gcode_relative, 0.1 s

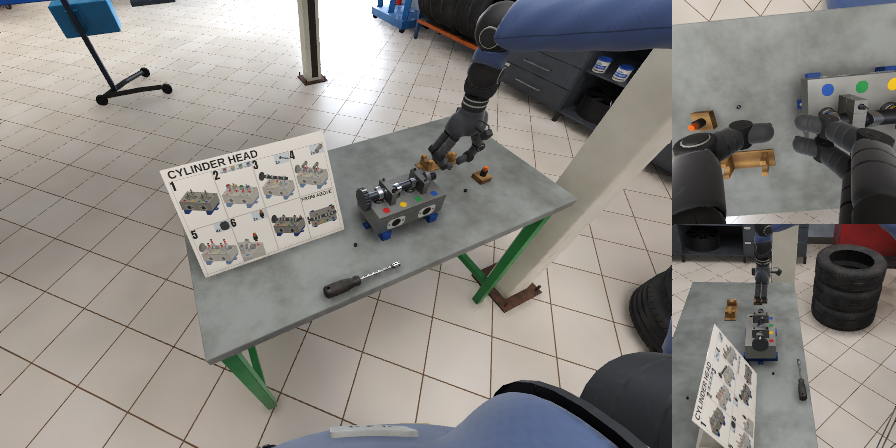R 761 -508 981, -1 1 -100, -8 100 1, 22, tips 0 -23 159, 15 21 160, -15 22 160. Base. Head -12 49. Camera 133 -25 1539, 64 -13 -76, -21 -98 0

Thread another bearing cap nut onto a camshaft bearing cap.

G91 G1 X4.4 Y-14.6 Z-10.6 A0.0 B-0.3 C7.6 S22.1
